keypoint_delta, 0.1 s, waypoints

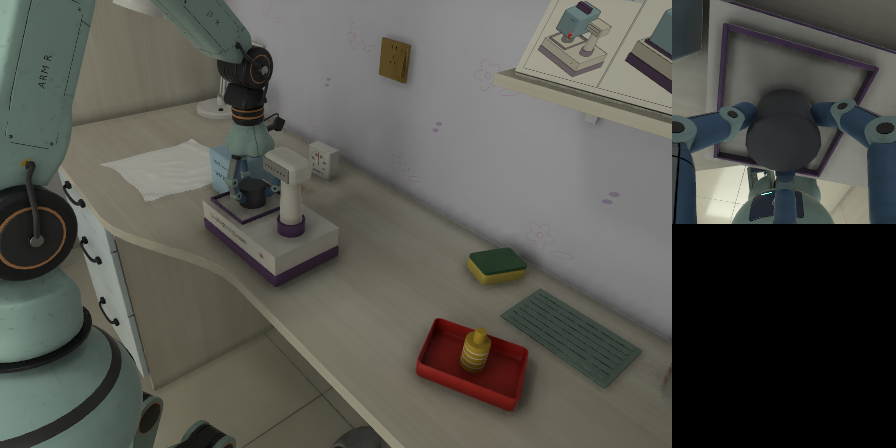R -151 487 859, 0 100 0, 46 0 -89, 48, tips 0 -32 145, 27 16 145, -28 18 146. Base. Camera 587, 2 55 84, 100 -4 0

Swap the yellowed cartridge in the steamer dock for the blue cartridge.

R498499500529500493472500507t500527488i466481480m534478479 B500500500
